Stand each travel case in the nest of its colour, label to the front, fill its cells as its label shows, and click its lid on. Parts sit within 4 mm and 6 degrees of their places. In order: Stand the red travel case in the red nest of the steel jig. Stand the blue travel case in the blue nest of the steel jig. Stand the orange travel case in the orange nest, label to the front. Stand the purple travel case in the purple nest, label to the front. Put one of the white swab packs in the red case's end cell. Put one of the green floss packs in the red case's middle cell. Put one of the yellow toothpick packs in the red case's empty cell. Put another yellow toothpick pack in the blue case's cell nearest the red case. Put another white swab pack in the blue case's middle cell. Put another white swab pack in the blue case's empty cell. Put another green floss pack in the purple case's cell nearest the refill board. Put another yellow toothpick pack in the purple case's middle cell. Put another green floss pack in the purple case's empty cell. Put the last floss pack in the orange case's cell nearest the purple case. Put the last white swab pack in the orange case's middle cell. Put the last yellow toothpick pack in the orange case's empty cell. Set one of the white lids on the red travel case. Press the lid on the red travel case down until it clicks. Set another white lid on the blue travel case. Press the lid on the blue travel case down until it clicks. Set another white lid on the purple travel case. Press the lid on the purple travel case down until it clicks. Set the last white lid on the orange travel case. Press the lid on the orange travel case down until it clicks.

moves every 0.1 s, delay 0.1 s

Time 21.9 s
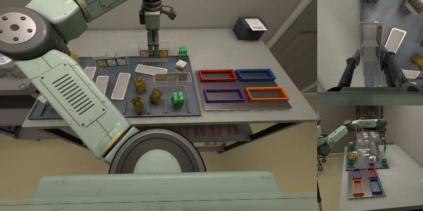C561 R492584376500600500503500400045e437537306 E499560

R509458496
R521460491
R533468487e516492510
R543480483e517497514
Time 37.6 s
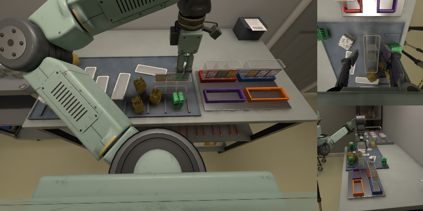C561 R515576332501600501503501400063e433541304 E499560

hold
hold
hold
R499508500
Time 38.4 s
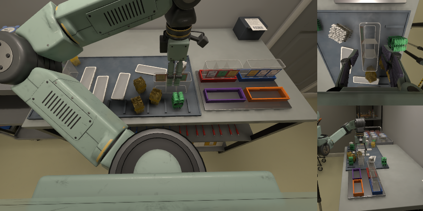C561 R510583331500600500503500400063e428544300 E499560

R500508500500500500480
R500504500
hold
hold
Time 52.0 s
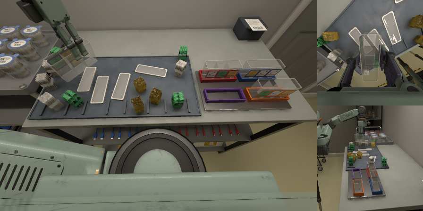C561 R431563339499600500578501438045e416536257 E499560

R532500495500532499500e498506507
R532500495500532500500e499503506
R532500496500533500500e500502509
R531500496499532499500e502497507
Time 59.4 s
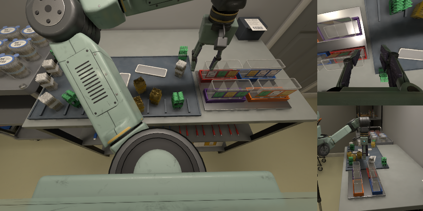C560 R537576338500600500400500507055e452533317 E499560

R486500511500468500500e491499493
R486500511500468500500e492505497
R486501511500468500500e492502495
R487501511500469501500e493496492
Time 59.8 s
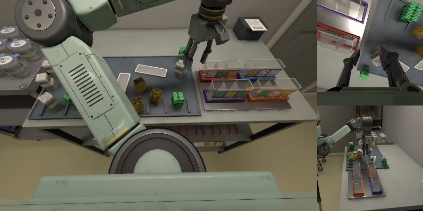C561 R531576343500600500409500459055e448533315 E499560

R486501511500468501500e493503496
R485501512500468500500e492505496
R484503513501474500500e491501493
R484504513501483500500
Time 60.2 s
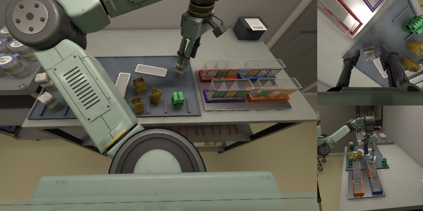C561 R525577348500600500437500423055e445534312 E499560

R488504509500492500500
hold
R499501501
hold
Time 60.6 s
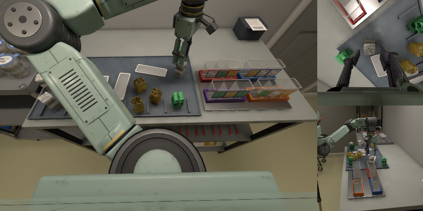C561 R521578351500600500446500416055e442534310 E499560

hold
R500505500
R501511500
R501513501
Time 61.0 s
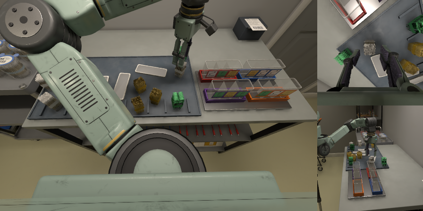C560 R521580351500600500446500416055e442535310 E499560

R501511501
R500508500
R500506500500500500481
R500503500
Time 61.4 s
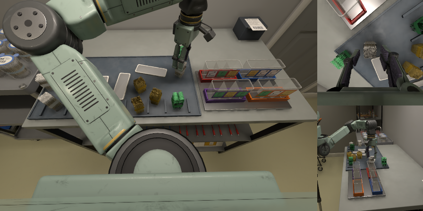C561 R521584352500600500446500416055e441537311 E499560

hold
hold
hold
hold
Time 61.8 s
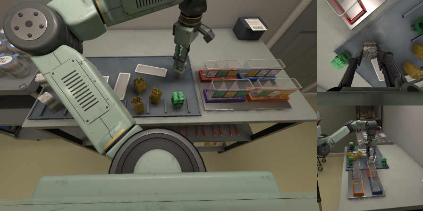C561 R521585352500600500446500416038e441537311 E499560

R500499500
R500492500
R501483500
R503471499500504500500
R506463499500510500500
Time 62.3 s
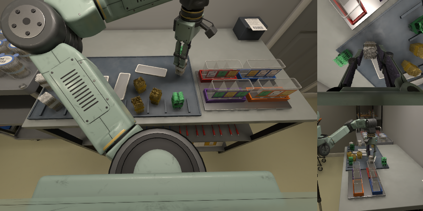C561 R521580352500600500445500416038e442536311 E499560

R511462499500518500500
R515467498500525501500
R522473497500529501500
R528479496500530500500
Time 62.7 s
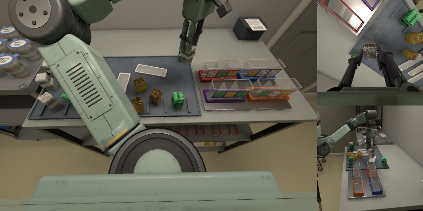C561 R527564351500600500423500436038e448531314 E499560

R533488495500530500500
R534496495500529500500
R536500495500527500500
R536502494500526500500
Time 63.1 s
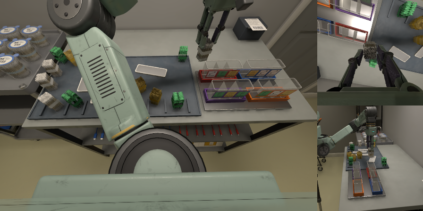C561 R541560349500600500403500476038e460532321 E499560

R528505496500516500500
R519506497500507499500
R508504499500502499500
hold
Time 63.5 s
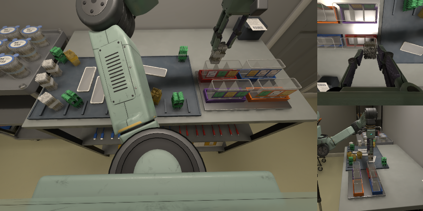C561 R552561347500600500400500497038e470533327 E499560

R500500500
hold
R500501500
R499504499
R497508499
R498511500
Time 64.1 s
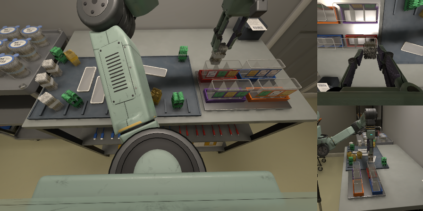C561 R552562347500600500400500497038e470534327 E499560

R499514501e495503500
R500518500
R500523500
R500526501
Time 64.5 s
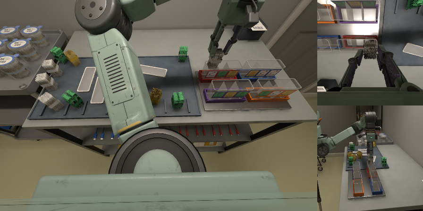C560 R551569347500600500400500497038e468536328 E499560

R500525501
R500519500
R500510500
R500504500
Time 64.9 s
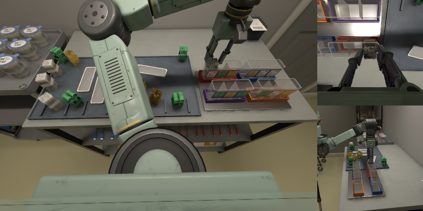C561 R551579347500600500400500497038e466541329 E499560

hold
hold
R500501500500500500511
hold
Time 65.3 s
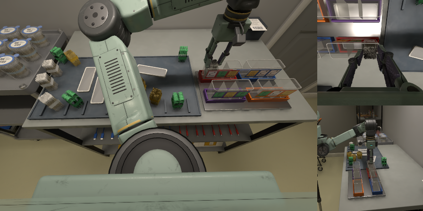C561 R551580347500600500400500497038e466542329 E499560

hold
hold
R497498498
R493494493
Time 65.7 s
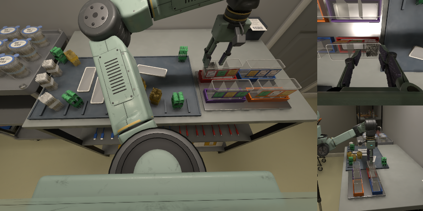C560 R551580347500600500400500497049e466542329 E499560

R484492484500499500506
R474493473500498500500
R466495466500498500500
R464497464500497500500
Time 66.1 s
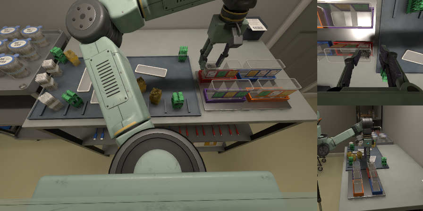C561 R544577341500600500400500495054e459540325 E499560

R462499462499497500500
R463500462499497501500
R463501462499497501500e464502470
R464502464499497500500e463493459
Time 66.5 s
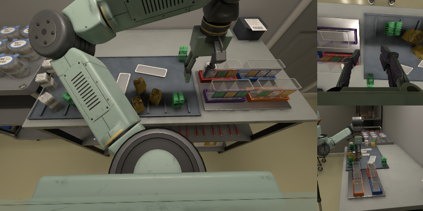C561 R529577324500600501400500491055e443542315 E499560

R468503469e468495461
R478504478499499501500
R488505487
hold
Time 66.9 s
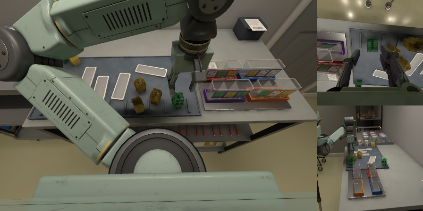C560 R516578312500600501401500488055e430541301 E499560

hold
R500500500
hold
R500503501
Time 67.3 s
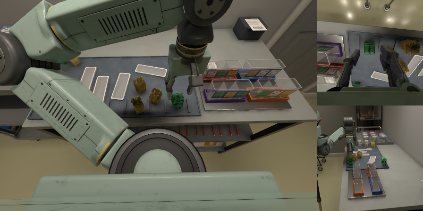C561 R515578310500600500401500488055e429542300 E499560

R500508502
R501512502
R501513501
R500511500
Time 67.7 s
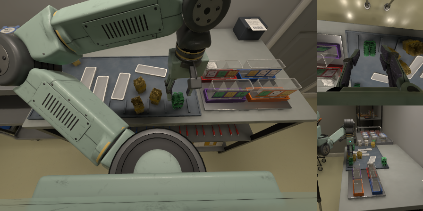C561 R515582311500600500401500488055e429543300 E499560

R500507500
R500504500
hold
hold
